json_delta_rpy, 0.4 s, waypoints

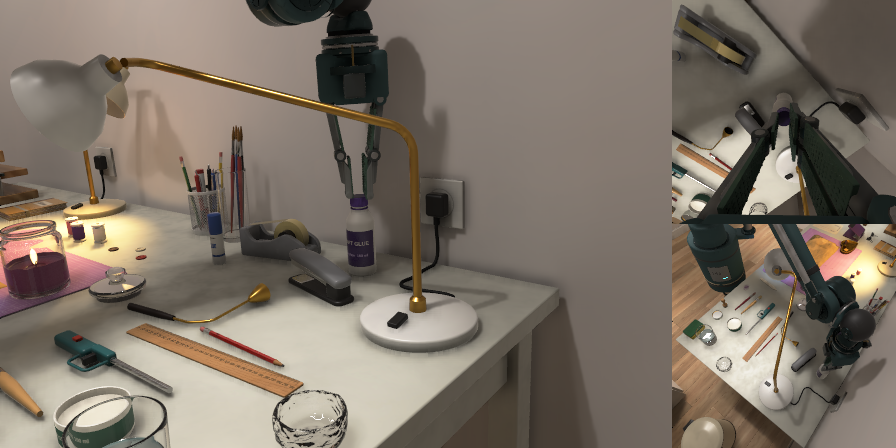R 870 493 159, 1 0 -100, 100 -3 1, 18. Camera 767 -472 363, 6 96 -27, 99 -8 -6

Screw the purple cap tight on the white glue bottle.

{"arm": {"position": {"x": -2.9, "y": 2.7, "z": 9.4}, "rotation": {"roll": -1.5, "pitch": -1.3, "yaw": 4.5}, "grip": 0.36}}
